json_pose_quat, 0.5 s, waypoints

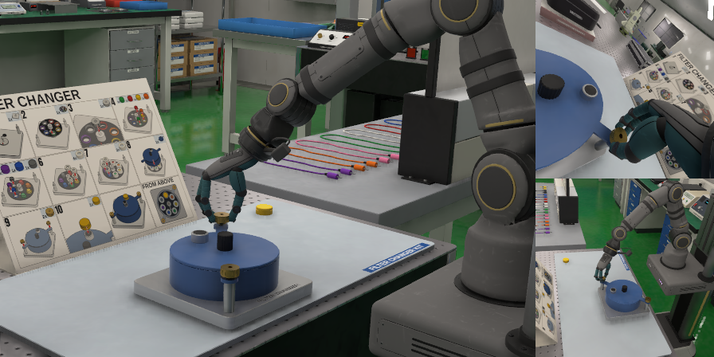R 500 133 103, -1 0 -100, 82 57 -1, 18, tips 13 23 104, 21 53 106, 5 54 105. Base. Camera -423 1173 537, 60 -76 -26, -77 -63 4
{"arm": {"position": [0.500, 0.133, 0.103], "rotation": [0.003, -0.461, -0.887, 0.002], "gripper": 0.018, "thumb": [0.013, 0.023, 0.104], "index": [0.021, 0.053, 0.106], "middle": [0.005, 0.054, 0.105]}, "base": [0.000, 0.000, 0.000]}

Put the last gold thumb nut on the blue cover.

{"arm": {"position": [0.500, 0.133, 0.102], "rotation": [0.004, -0.747, -0.665, -0.001], "gripper": 0.004, "thumb": [0.015, 0.039, 0.099], "index": [0.019, 0.043, 0.103], "middle": [0.005, 0.048, 0.103]}}
